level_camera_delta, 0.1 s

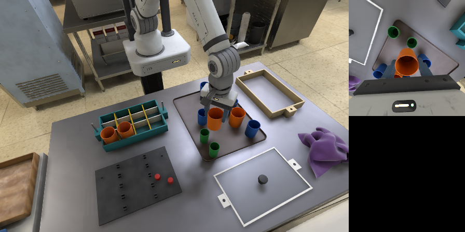R 117 510 425, 1 100 -1, -85 1 52, 57. Base. Camera 649, -5 76 65, 100 7 0

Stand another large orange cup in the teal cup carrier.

R425498509501500500488 B500500500
